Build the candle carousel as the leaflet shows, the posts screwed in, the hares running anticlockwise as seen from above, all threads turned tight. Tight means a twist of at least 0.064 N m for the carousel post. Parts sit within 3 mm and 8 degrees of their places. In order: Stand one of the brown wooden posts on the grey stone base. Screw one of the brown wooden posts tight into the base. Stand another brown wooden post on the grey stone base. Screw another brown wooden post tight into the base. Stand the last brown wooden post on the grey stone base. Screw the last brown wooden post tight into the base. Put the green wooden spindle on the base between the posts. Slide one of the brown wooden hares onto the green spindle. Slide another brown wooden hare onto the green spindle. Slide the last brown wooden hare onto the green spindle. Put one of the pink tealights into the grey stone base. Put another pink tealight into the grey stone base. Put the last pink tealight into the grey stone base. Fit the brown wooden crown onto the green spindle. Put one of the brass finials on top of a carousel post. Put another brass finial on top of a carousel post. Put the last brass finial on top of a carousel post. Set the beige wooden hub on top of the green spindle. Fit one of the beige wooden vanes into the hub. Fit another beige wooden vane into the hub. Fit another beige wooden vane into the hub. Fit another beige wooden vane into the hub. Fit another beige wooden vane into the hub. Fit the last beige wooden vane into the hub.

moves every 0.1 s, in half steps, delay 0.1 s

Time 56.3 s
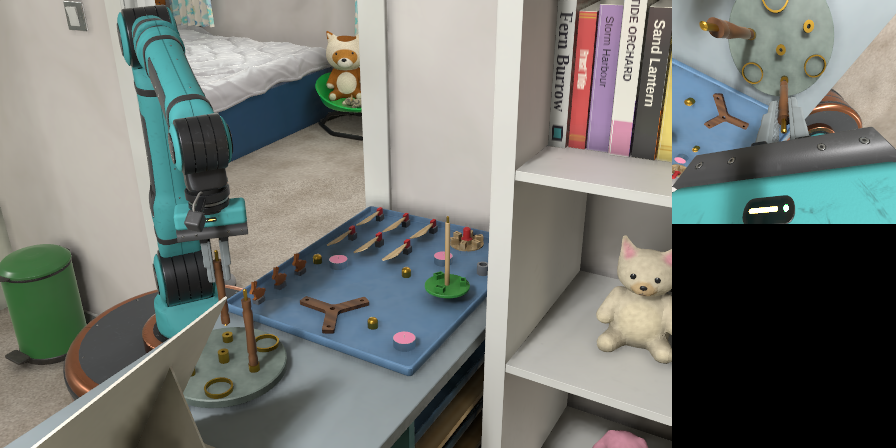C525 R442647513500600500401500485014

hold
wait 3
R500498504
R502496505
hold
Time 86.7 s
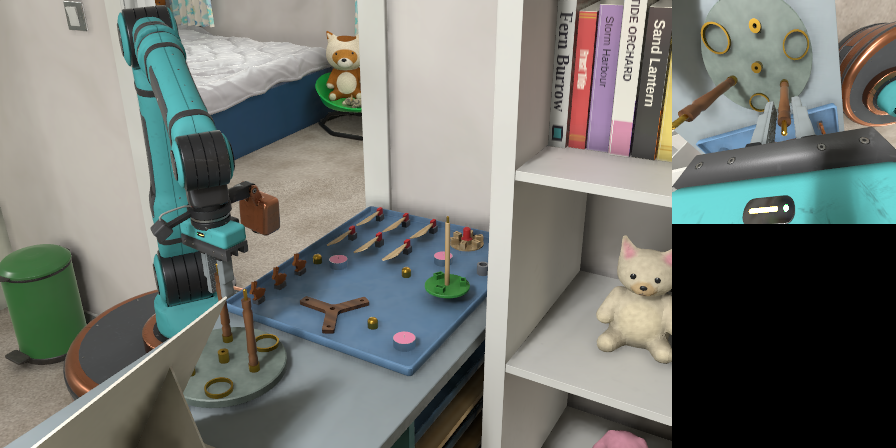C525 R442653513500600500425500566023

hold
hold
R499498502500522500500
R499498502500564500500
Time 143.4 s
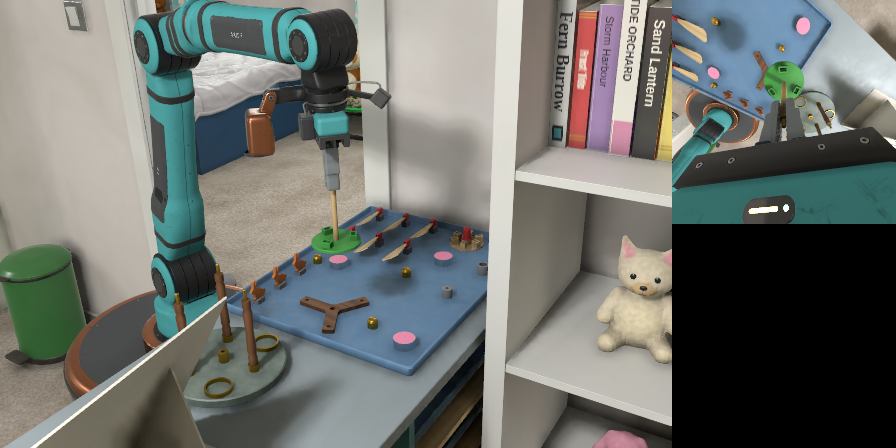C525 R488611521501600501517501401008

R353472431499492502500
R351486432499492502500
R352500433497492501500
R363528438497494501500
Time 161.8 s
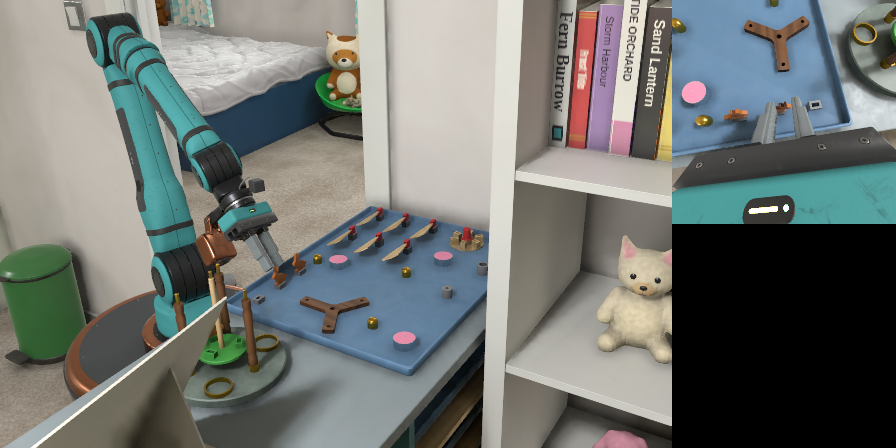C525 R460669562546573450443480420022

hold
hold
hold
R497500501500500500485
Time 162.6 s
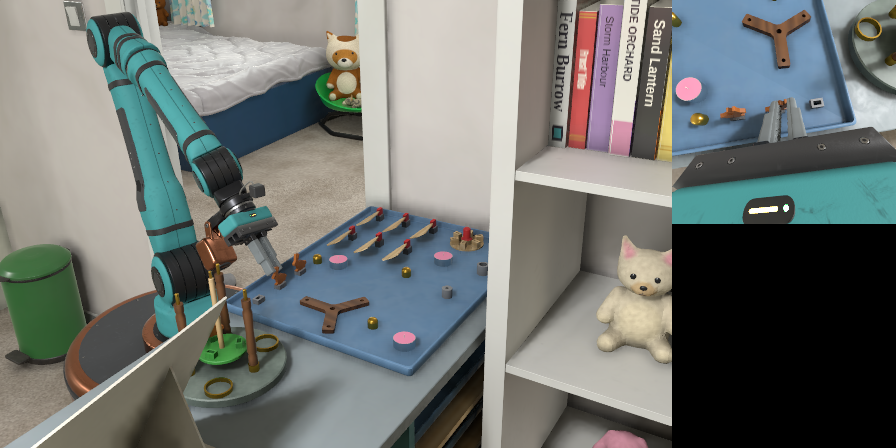C525 R460671562546573450444480420010

R500498500500500500497
R499498502500500500497
hold
hold
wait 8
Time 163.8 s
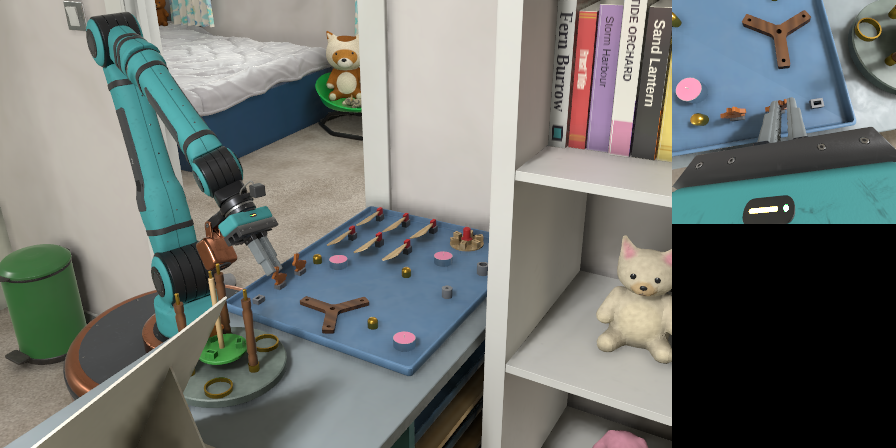C525 R460671562546573449443480420010

R499490502
R499476502
R499450497501494498500
R499428493500486500500
R500418487502472501500
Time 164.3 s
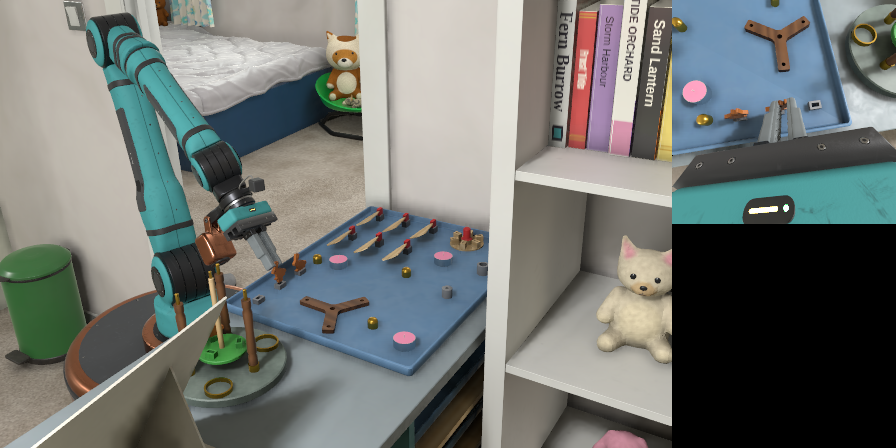C525 R460666562547573450445481419010

R502422483503458504500
R505426478503444504500
R505432473505424512500
R503436468507404522500
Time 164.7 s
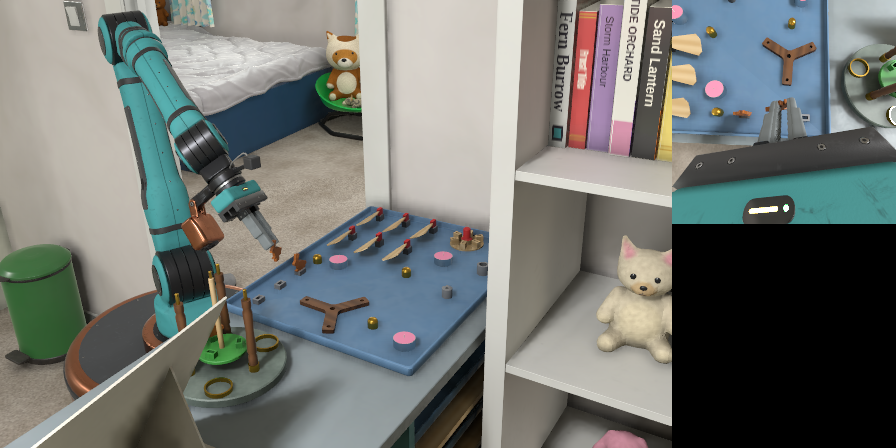C525 R460654559556575464466481408010

R498444461507388535500
R491452452504378545500
R486460445496376552500
R482464439488376557500
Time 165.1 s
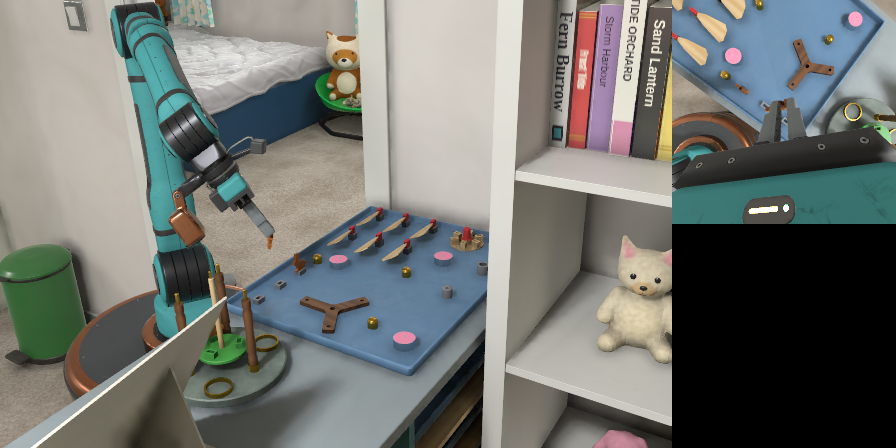C525 R460644553550586500530483406010

R480470434479376554500
R480472429471378552500
R483476424469380538500
R488478424474382525500
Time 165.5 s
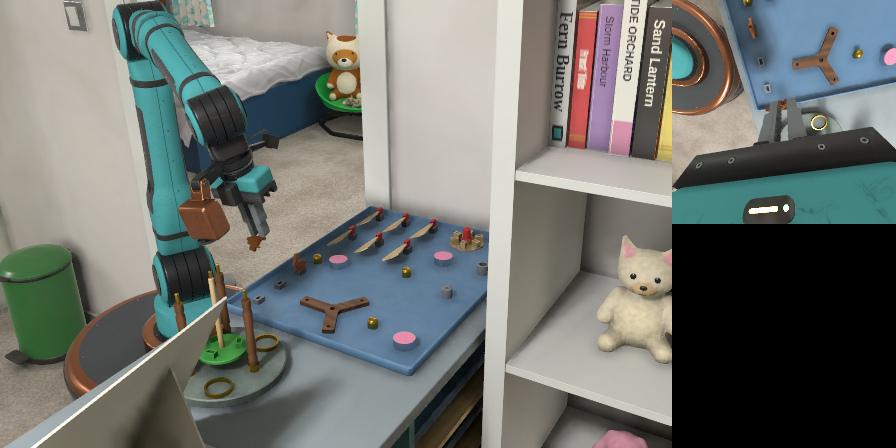C525 R457640541516598513587492452010

R492482428494382508500
R495486432515384497500
R495490436538386497500
R491494439551388502500
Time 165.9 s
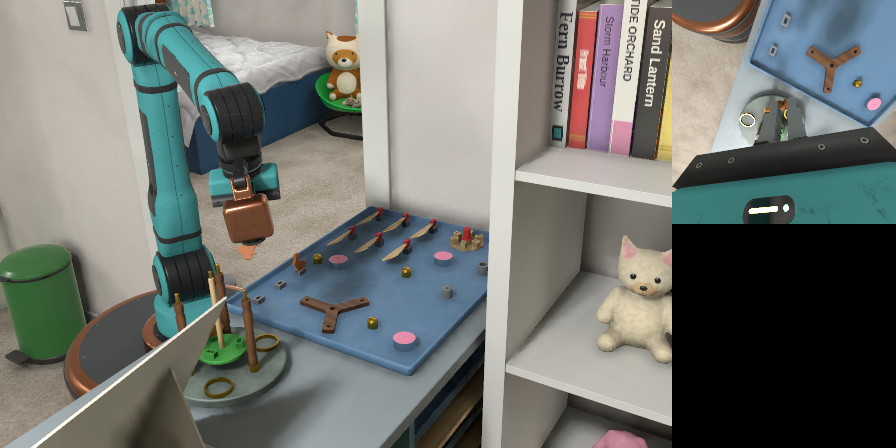C525 R456637529502599516598496517010

R486496441555390511500
R482500439555390520500
R480506438551392528500
R481514436542392535500
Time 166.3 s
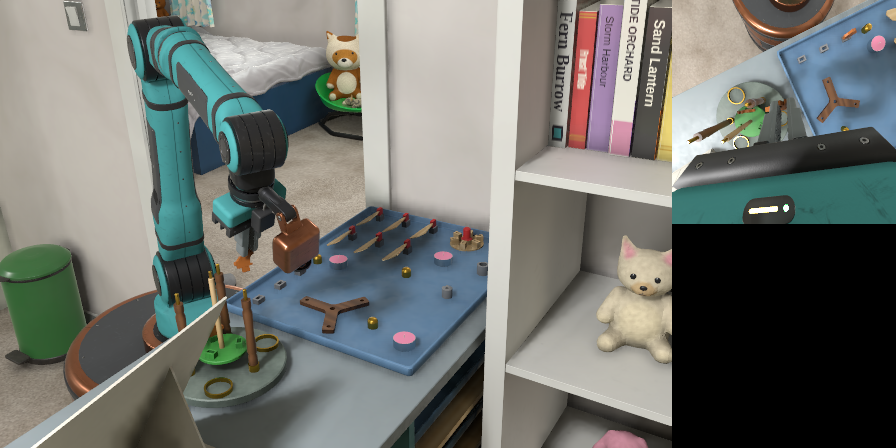C525 R454637519478590538570487571010

R483526433530392538500
R484542431517392533500
R489560438509404522500
R492574451503424513500
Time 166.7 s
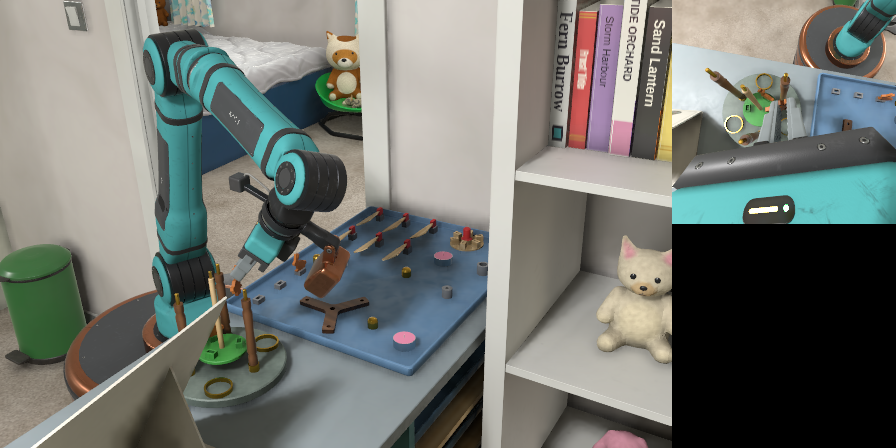C525 R451642507440575527520481596010

R497572467500450504500
R498560483497474501497
R499538493498490499497
R500518500498496499497
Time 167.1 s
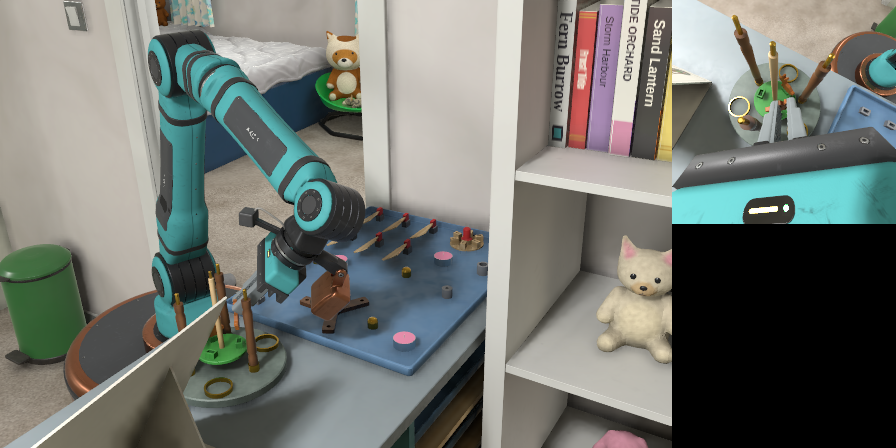C525 R450654501432573510493481598010

hold
hold
hold
hold
hold
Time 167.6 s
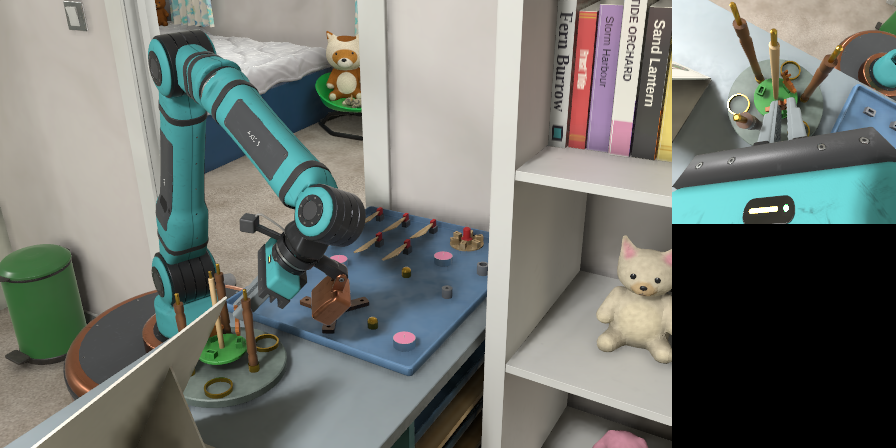C525 R450655501432573509492481598010

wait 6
R499500502499502502500
R499504502499504502500
R499510502498506504500
R499514502
R499516502496504503500
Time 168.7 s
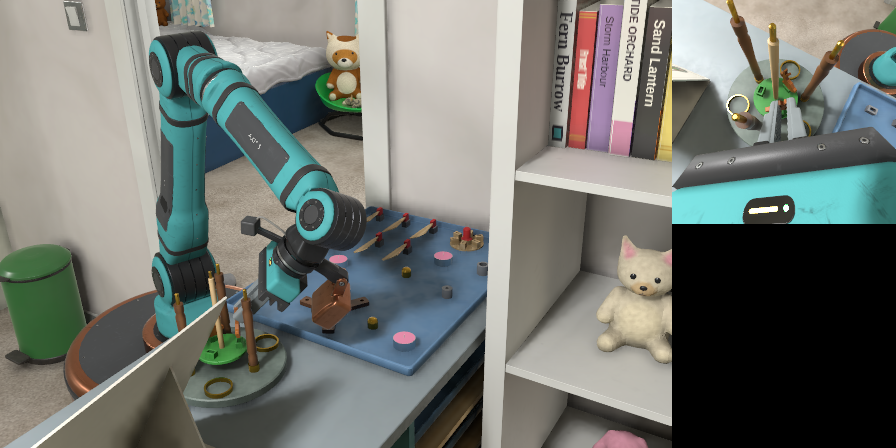C525 R450657501432572510495481598010

R499514502
R501510503
R501506503
hold
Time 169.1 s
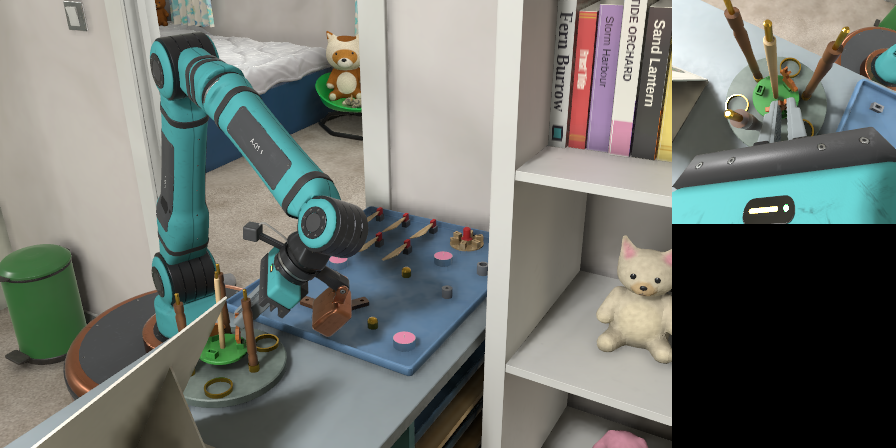C525 R450659501431572510496483598010

R499506502501500498497
R499504502501500498497
R499504502501500498497
R499504502501500498497
R499504502501500498497
hold
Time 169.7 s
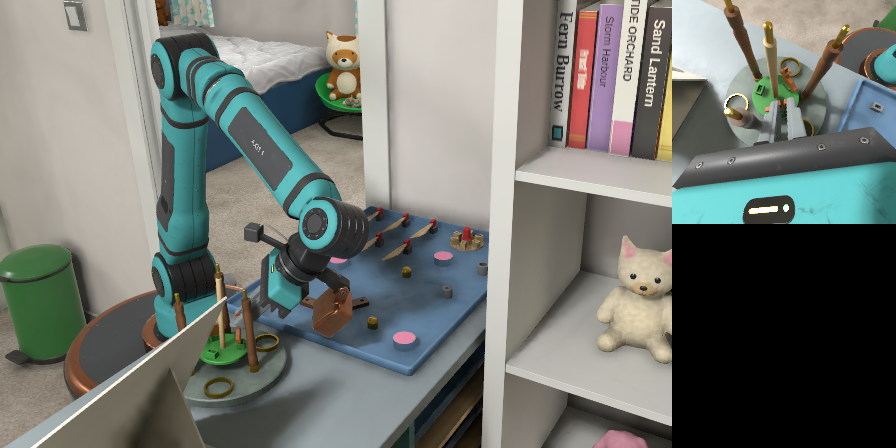C525 R450659501431571510496482598010

hold
R497504501499500497500
R496502503498500495500
R496496503499500493500
R496490503500500491500
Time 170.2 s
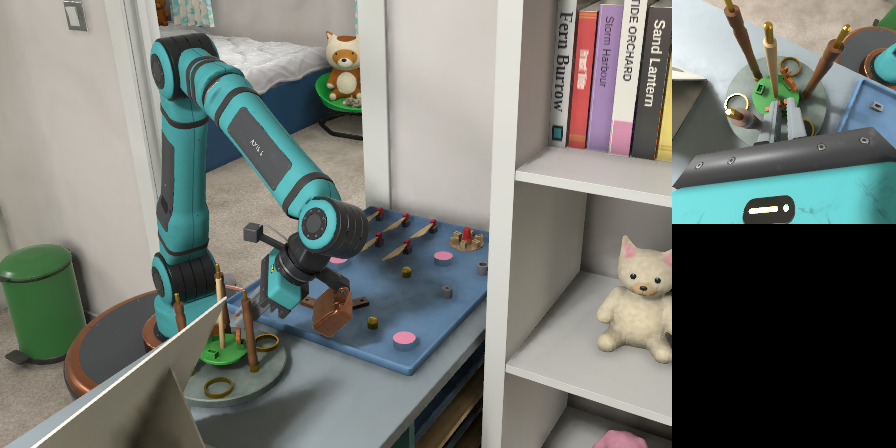C525 R451659501431572511497482598010

R496482503
R499476502500500500500
R501476503500500504500
R503482504498500508500
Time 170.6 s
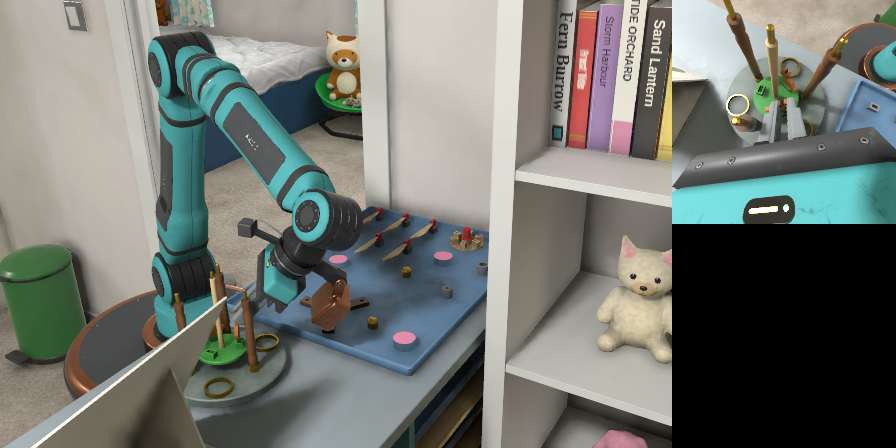C525 R450657501433574511496482598010

R501488503499500506500
hold
hold
hold
hold
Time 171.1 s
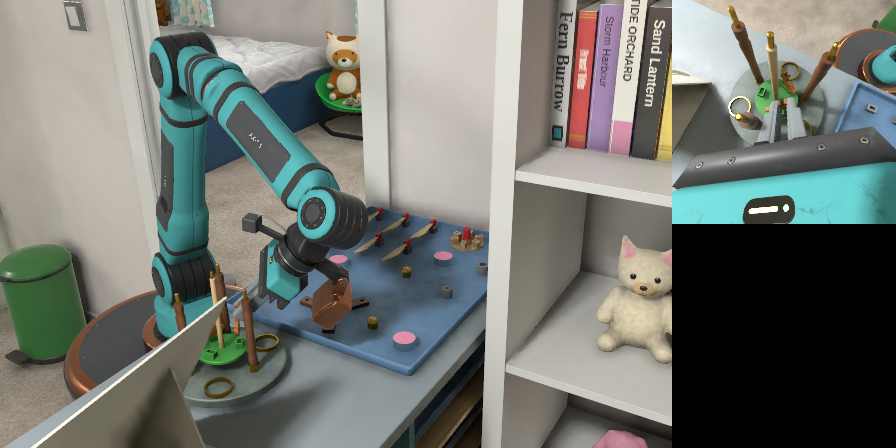C525 R450655501431572510496482598010

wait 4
R500496504
hold
hold
hold
R499498502
R499500502
R499502502
R498508504503500499500
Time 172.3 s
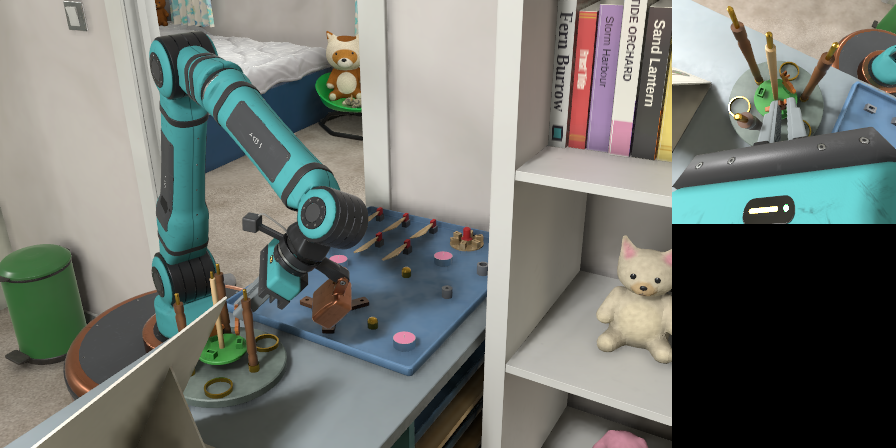C525 R450655501431572510496482598010

R498512504
R498516504
R501516503
R501514503
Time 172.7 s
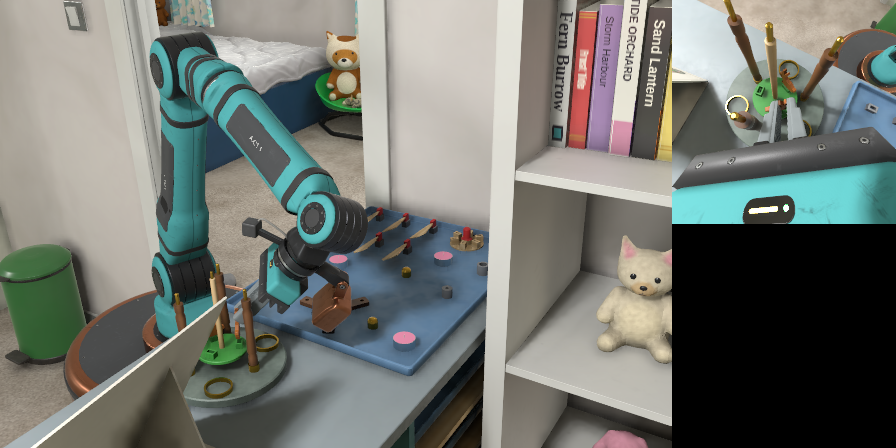C525 R450657501431572511496481598010

R502510501
R499506502
hold
hold
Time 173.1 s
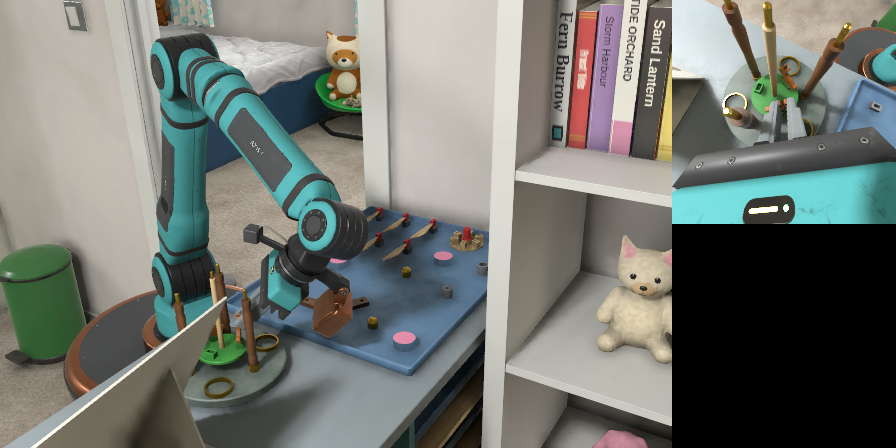C525 R451660501431572511496481598010

hold
R499502502
R499504502
R501504503
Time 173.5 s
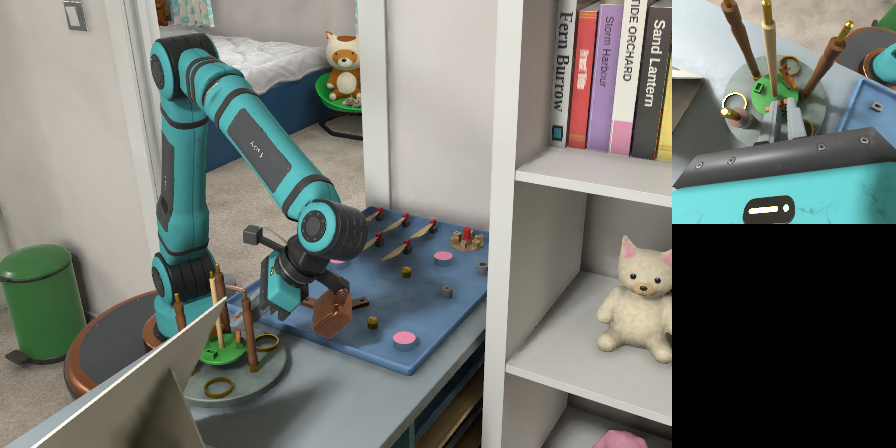C525 R450660501431572511496481598010

R501502503500500500510
R501500503500500500506
R499496502
R499486502
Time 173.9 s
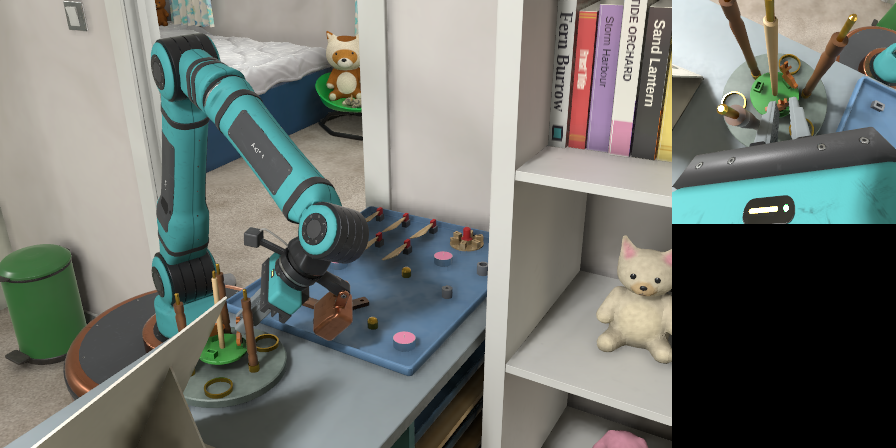C525 R451661501431572511496481598016

R500472504
R502448517499500493500
R507428535498504483500
R515426571494510463500
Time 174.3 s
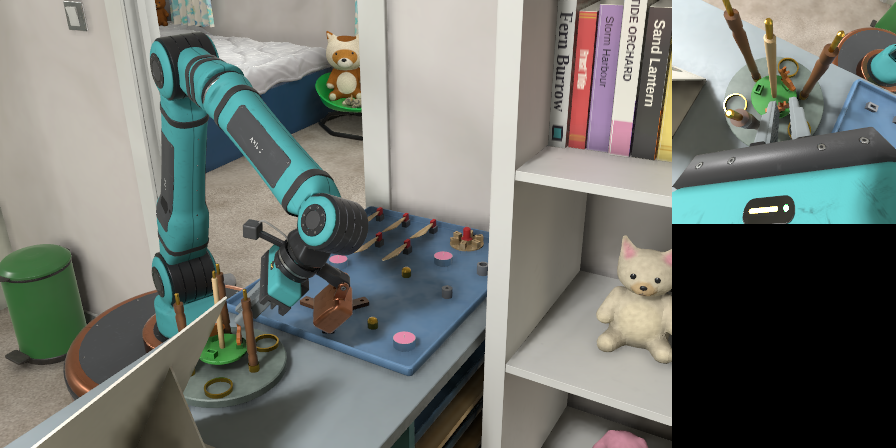C525 R451656502432573512496481598016

R526438606491516444500
R534462635485522429500
R538480648480526422500
R539496651472530423500
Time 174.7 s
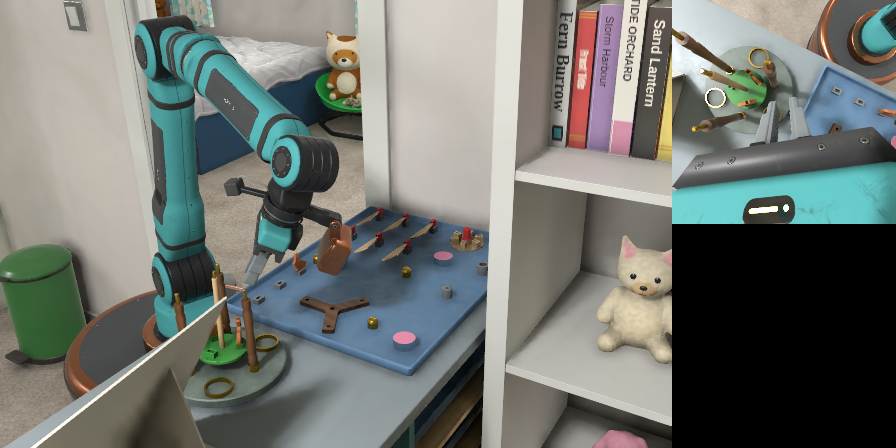C525 R455647519459590511500487599016

R540502649469532425500
R539506646467534429514
R537510641465534432500
R535514637462536435500
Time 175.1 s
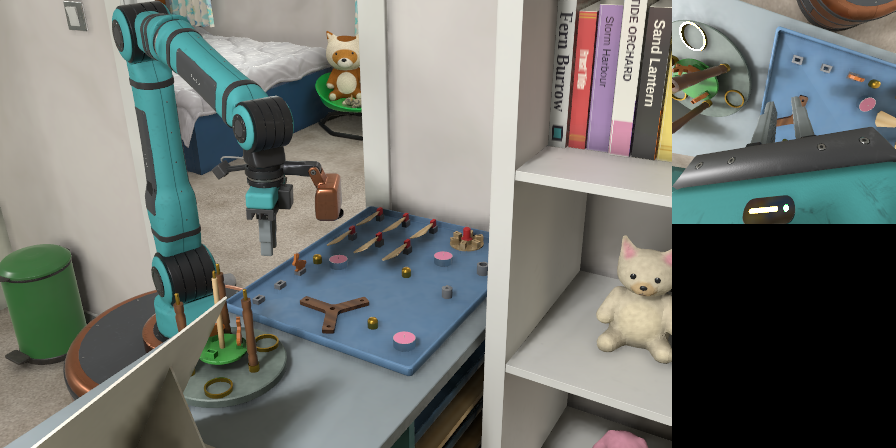C525 R461647540495600500513500599022

R533524632457540435500
R530532628454544436500
R525546617456542441500
R519560598460536450500
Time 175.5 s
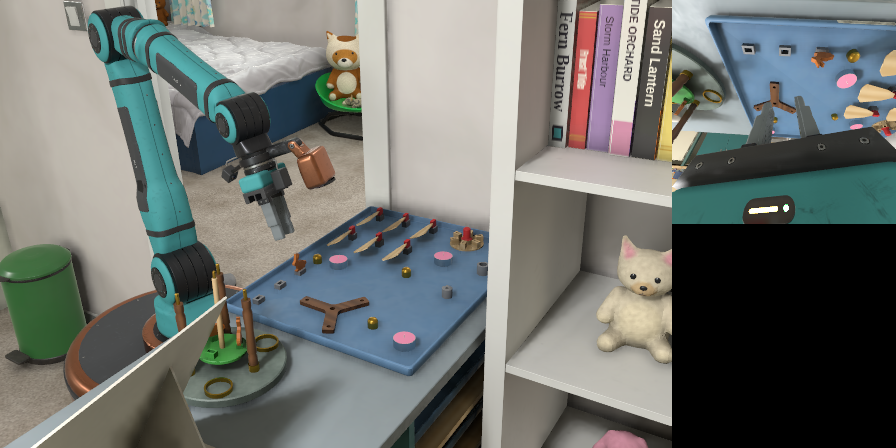C525 R467652564530591471541515590030

R513562570473526466500
R507554542484514478500
R505534521
hold
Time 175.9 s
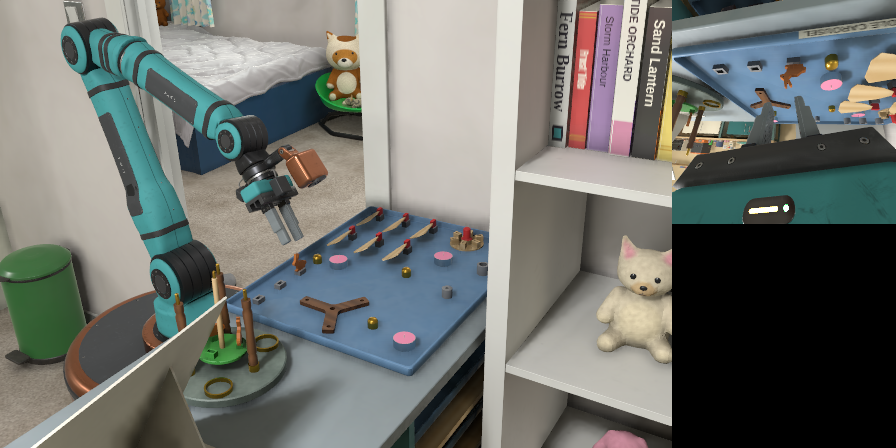C525 R469661575541578452557519580030

hold
hold
R499500502
hold
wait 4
